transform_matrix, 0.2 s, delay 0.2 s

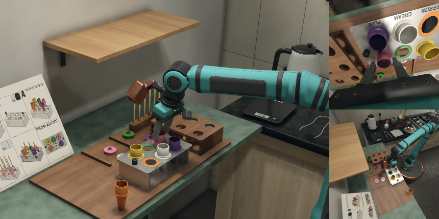R 533 308 1014, 25 8 -97, -29 96 1, 47. Camera -778 1282 1885, 72 -54 -43, -58 -81 4
matrix: -0.923 -0.294 0.247 0.533 -0.282 0.956 0.082 0.308 -0.260 0.006 -0.966 1.014; gripper: 0.047

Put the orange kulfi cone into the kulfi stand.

matrix: -0.928 -0.294 0.229 0.517 -0.284 0.956 0.075 0.325 -0.241 0.005 -0.971 1.050
